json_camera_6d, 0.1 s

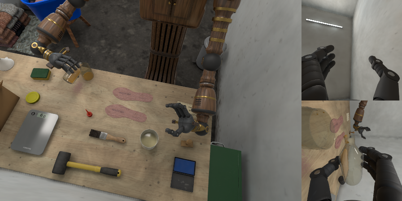R -398 -152 918, 85 53 -3, 23 -41 -88, 48, tips 0 -34 144, 23 26 146, 0 31 146, -23 31 146. L 84 74 738, -73 -29 -61, -18 96 -24, 88, tips 0 54 145, 23 -52 146, 0 -51 147, -23 -52 147. Camera 936, 4 -42 -91
{"right": {"position": [-0.398, -0.152, 0.918], "rotation": [0.482, -0.740, 0.470, 0.230, -0.410, -0.882], "gripper": 0.048, "thumb": [0.000, -0.034, 0.144], "index": [0.023, 0.026, 0.146], "middle": [0.000, 0.031, 0.146], "ring": [-0.023, 0.031, 0.146]}, "left": {"position": [0.084, 0.074, 0.738], "rotation": [-0.654, 0.064, 0.753, -0.177, 0.956, -0.236], "gripper": 0.088, "thumb": [0.000, 0.054, 0.145], "index": [0.023, -0.052, 0.146], "middle": [0.000, -0.051, 0.147], "ring": [-0.023, -0.052, 0.147]}}

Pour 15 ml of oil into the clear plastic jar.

{"right": {"position": [-0.397, -0.152, 0.918], "rotation": [0.481, -0.740, 0.470, 0.230, -0.410, -0.882], "gripper": 0.033, "thumb": [0.000, -0.015, 0.140], "index": [0.023, 0.017, 0.143], "middle": [0.000, 0.020, 0.144], "ring": [-0.023, 0.018, 0.144]}, "left": {"position": [0.086, 0.072, 0.739], "rotation": [-0.655, 0.065, 0.753, -0.176, 0.956, -0.236], "gripper": 0.088, "thumb": [0.000, 0.054, 0.145], "index": [0.023, -0.052, 0.146], "middle": [0.000, -0.052, 0.147], "ring": [-0.023, -0.052, 0.147]}}
